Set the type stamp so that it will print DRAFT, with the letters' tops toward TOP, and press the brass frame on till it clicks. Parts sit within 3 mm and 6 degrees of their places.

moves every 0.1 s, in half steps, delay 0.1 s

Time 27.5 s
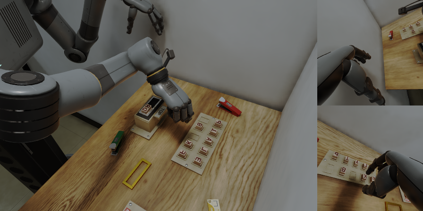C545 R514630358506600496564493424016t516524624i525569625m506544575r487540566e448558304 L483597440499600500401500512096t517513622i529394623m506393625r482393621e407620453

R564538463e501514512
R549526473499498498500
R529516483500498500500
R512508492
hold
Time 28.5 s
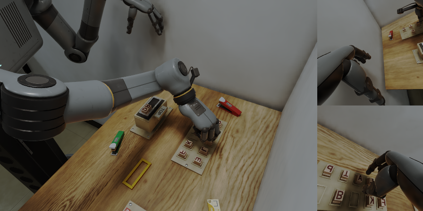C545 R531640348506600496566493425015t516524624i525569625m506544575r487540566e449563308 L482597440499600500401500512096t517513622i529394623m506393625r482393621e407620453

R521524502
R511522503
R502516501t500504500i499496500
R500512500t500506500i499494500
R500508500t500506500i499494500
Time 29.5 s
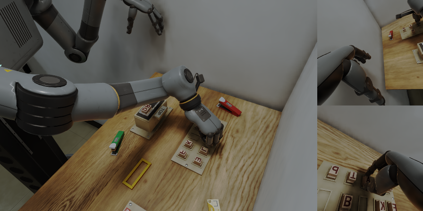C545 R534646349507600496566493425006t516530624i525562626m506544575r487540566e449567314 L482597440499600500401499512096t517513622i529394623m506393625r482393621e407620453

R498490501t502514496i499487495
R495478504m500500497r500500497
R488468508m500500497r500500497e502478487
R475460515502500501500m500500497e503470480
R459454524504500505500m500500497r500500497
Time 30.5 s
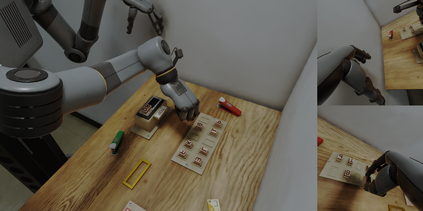C545 R514629362501600501566500424004t515531623i525561625m506544566r487541558e449558306 L483597440499600499401499512096t517513622i529394623m506393625r482393621e407620453

R419470550502502508500
R424478547502500506500m500501499r500501499
R431486543502500506500
R445496534
R456500527
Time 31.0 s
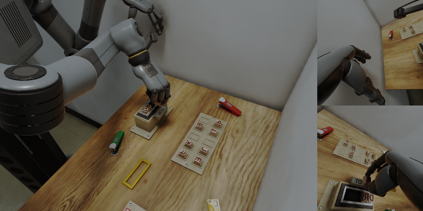C545 R494623375496600503565505424005t516531623i525561625m506545564r486542556e449557307 L482597440499600500401499512096t517513622i529394623m506393625r482393621e407619453

R470502519
R482502511e502498508
hold
hold
hold
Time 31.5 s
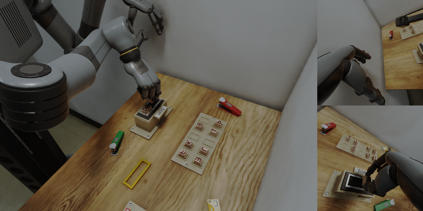C545 R488623378495600503565505424005t516531623i525561625m506545564r486542556e450558310 L483597440499600500401499512096t517513622i529394623m506393625r482393621e407619453

R500506500504500505500
R500514500507502508500
R502518499507502508500
R504518499507502508500
R502518499
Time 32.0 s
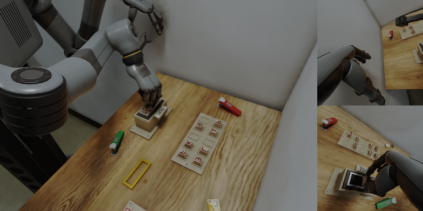C545 R488626378490599507563512424005t516531623i525561625m506545564r486542556e449560309 L483597440499600500401499512096t517513622i529394623m506393625r482393621e407619453

R499516498
R501510498
R503504497497500497500
R498504501490500486500
R492506502485500475500
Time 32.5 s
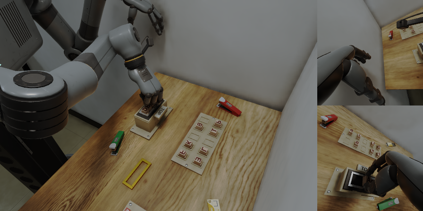C545 R489629378491599507563511423005t516531623i525561625m506545564r486542556e449561309 L483597440499600500401499512096t517513622i529394623m506393625r482393621e407619453

R490506501488500479500
R491504498492500488500
hold
hold
hold
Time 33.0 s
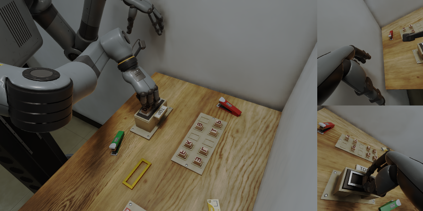C545 R487630378504600498564496423005t516531623i525561625m506545564r486542556e450562312 L483597440499600500401499512096t517513622i529394623m506393625r482393621e407619453

R499502502499500498500t502510498i499491497
R499504502499500496500t501503499i500497499
Rt500499500i500501500
Rt500498500
R500498500t500497500i500501499
R500492500t500496500i500501499
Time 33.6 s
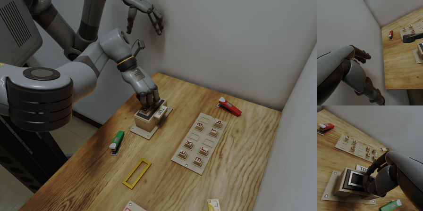C545 R487630378506600498564495423006t516531623i525563625m506545564r486542556e450562313 L482597440499600500401500512096t517513622i529394623m506393625r482393621e407619453

R500478500t501494500i501505500m500500502r500499502e504482501
R500468500m500499506r500499505
R501472496m500500506r500499505
R505482490m500500506r500499506
R513488473i500501500m500500505r500499505
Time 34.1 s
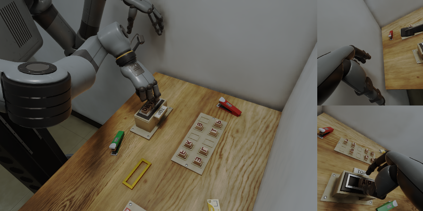C545 R487625378505600498564495423015t516524623i525568625m506544568r487541561e450559312 L482597440499600499401499512096t517513622i529394623m506393625r482393621e407620453

R521490457m500499505r500499504
R530498439498498501500r500500503
R539510424
R539524420499498498500e478494444
R539536418e477498450
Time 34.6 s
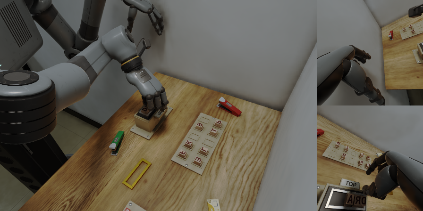C545 R494624364505600497564494424016t516524623i525569625m506543575r487540566e447556301 L482597440499600499401500512096t517513622i529394623m506393625r482393621e407620453

R539544420e480500460
R537546425499500498500
R533540434499498498500
R526534447
R518524461
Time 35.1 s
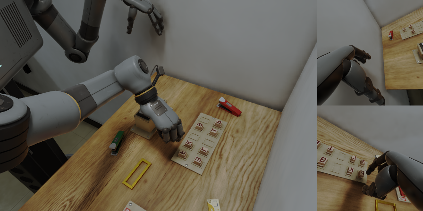C545 R505636342506600497565493425016t516524623i525569625m506543575r487540567e441557289 L483597440499600500401499512096t517513622i529394623m506393625r482393621e407620453

R510514478499500498500
R504506491
hold
R500500500
hold
R502500501
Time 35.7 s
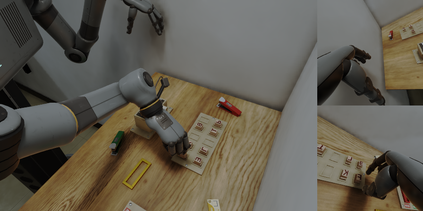C545 R507639337507600496566493425016t516524623i525569625m506543575r487540567e440558288 L483597440499600500401499512096t517513622i529394623m506393625r482393621e407620453

R511506503
R521514502
R523522502
R520526503e510510520
R511522501
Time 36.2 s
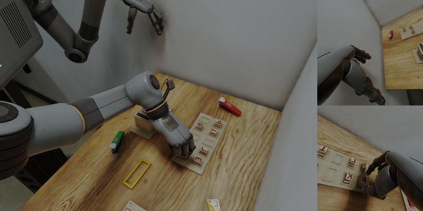C545 R511642338507600496566493425016t516524623i525569625m506543575r487540567e441560291 L483597440499600500401499512096t517513622i529394623m506393625r482393621e407620453

R504516501t501502500i500498500
R500512500t500504500i499496500
R498508501
Rt500503500i500496500
Rt500503500i499496500
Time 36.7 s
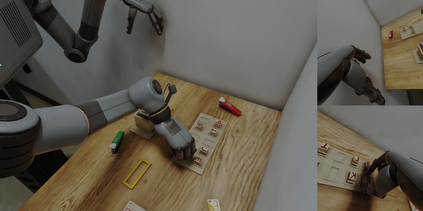C545 R512646338507600496566493425010t517527623i525565625m506543575r487540567e442562293 L483597440499600500401499512096t517513622i529394623m506393625r482393621e407619453

R500500500i499496500
Rt500503500i500495500
R500494500500502500500t501500500i500498499
R500488500t501505499i500494498m500500499r500500499
R497474505t501511497i499490496m500500497r500500497
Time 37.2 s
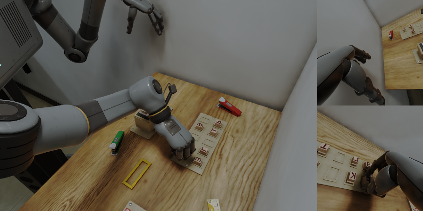C545 R512645338507600496565493424007t517528623i525561625m506543575r487540567e442562293 L483597440499600500401499512096t517513622i529394623m506393625r482393621e407619453

R490462515501500502500t501513496i499489496
R480452531501500504500t501513497i499489496m500500497r500500497
R473446550504500505500m500500497r500500497e512474511
R463448567505500509500t503511497m500500497r500500497e517476522
R456452579505500511500m500500497r500500497e516486527
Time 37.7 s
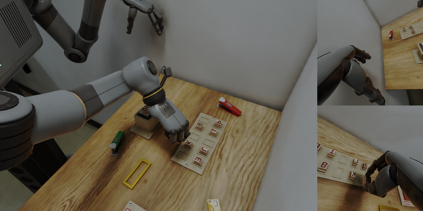C545 R507634347504600499565496424005t515531623i525560624m506543570r487541562e443557293 L482597440499600500401499512096t517513622i529394623m506393625r482393621e407619453

R453456582505500509500e518492534
R453460582505500509500m500500497r500501497e520492542
R456470577502500508500
R458480572502500506500m500500497r500501498
R463492561
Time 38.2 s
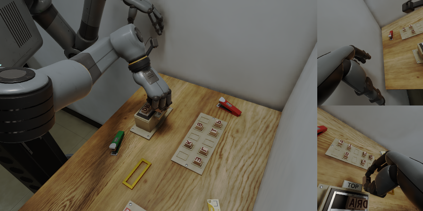C545 R495623369496600502565504424005t516531623i525560624m506543566r487541558e448555302 L482597440499600500401499512096t517513622i529394623m506393625r482393621e407619453

R471498550m500501498r500501499
R481502535
R487502520
R495500510
R499500502
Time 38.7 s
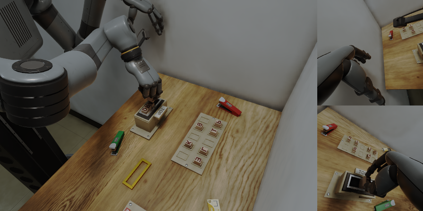C545 R489623379495600503565505424005t516530623i525560624m506544564r486542557e450557311 L483597440499600500401499512096t517513622i529394623m506393625r482393621e407619453

hold
hold
R506506507506500505500
R512512513507502508500
R510518512506502507500
R504520505503500503500
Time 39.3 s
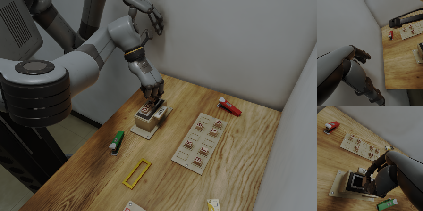C545 R490625381492599506564510424005t516531623i525560624m506544564r486542557e451558312 L482597440499600500401499512096t517513622i529394623m506393625r482393621e407620453

R502520499e501500504
R499516498e501500502
R503508497
R505504496497500497500
R500504500492500486500
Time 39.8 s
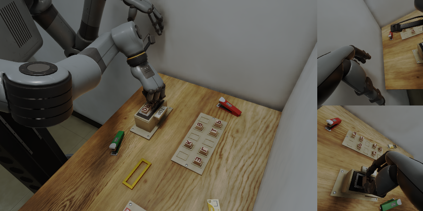C545 R491629381491599506564510424006t516530623i525560624m506544564r486542557e451560313 L482597440499600500401499512096t517513622i529394623m506393625r482393621e407620453

R492508502485500475500
R490506501488500479500t503513497
R493504498492500488500
R496500499
R498500499
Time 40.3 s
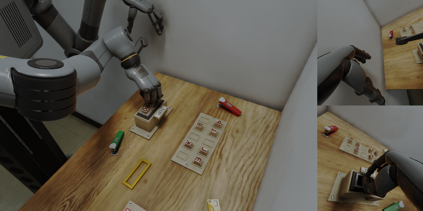C545 R490630381506600497564494424005t516530623i525560624m506544564r486542557e451560316 L483597440499600500401499512096t517513622i529394623m506393625r482393621e407620453

hold
hold
R500502500499500498500t502509498i499492498
R499504502499500496500t501503499i500497499
Rt500499500i500501500
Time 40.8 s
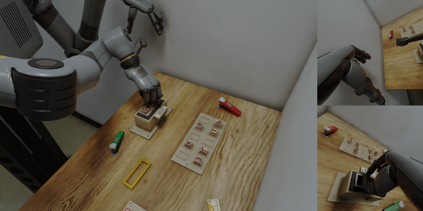C545 R489630381507600497564493424005t516530623i525561625m506544564r486542557e451560317 L482597440499600500401500512096t517513622i529394623m506393625r482393621e407620453

Rt500498500
R500500500t500497500i500501499
R500492500t500496500i500501499
R500478500t500495501i500504500
R500468500t500496500m500500501
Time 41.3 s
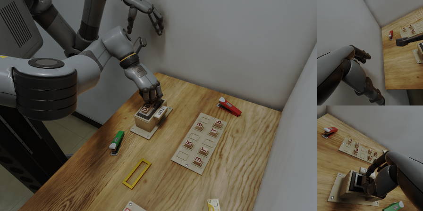C545 R489629381507600497564493424010t516527623i525563624m506544564r486542557e451560317 L483597440499600500401499512096t517513622i529394623m506393625r482393621e407620453

R503470497i501504501m500499505r500499504
R513478494t501499500m500499507r500498506e503480497
R534484482i500502500m500499507r500498507
R556488471m500500506r500499505
R572500462i500501500r500500504
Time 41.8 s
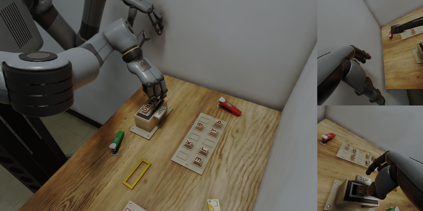C545 R495622379507600497564493424015t517524623i525568625m506543571r487540564e452556315 L482597441499600499401500512096t517513622i529394623m506393625r482393621e408620453

R581516456
R585530455e499500498
R583538457500498500500m500500501
R580540460
R578542461
